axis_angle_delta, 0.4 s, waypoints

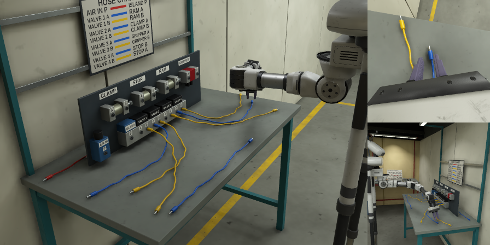R 752 -450 46, 20 -45 -87, -91 -41 0, 26. Base. Camera -54 1337 769, 53 -75 -41, -83 -56 -4

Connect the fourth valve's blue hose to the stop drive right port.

position: -0.1 -0.6 -0.4; rotation: -0.20 -0.17 -0.96 0.3
base: 0.0 0.0 0.0
